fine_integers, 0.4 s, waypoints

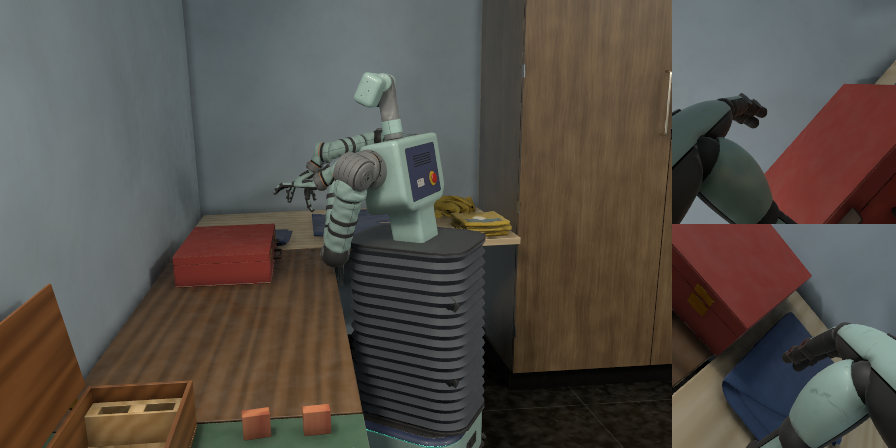R 504 -90 183, -1 1 -100, 78 63 0, 81, tips 13 -10 103, 17 87 105, 3 89 106. L 395 120 211, 42 20 -88, -80 -38 -47, 81, tips 13 31 89, 18 -110 90, 4 -111 91. Base. Camera -837 1814 625, 51 -83 -23, -85 -52 -3
50354,-9018,18295,-13435,-28245,-38,8060,1261,-1032,10300,1745,8655,10507,336,8946,10550,39488,12030,21122,-22872,14492,-3528,8060,1299,3099,8893,1784,-11013,8951,358,-11059,9100,0,0,0

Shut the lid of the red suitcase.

done
